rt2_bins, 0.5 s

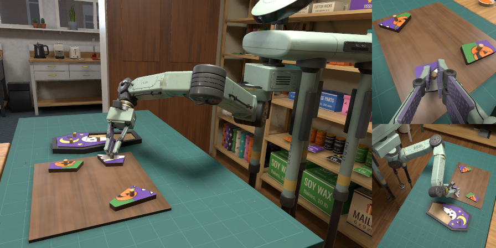R 742 109 50, 26 73 -64, 94 -33 0, 11. Base. Camera 710 969 393, -22 -93 -29, -98 22 5

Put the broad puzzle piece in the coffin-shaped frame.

0 128 125 150 128 128 120 255 128 128 128
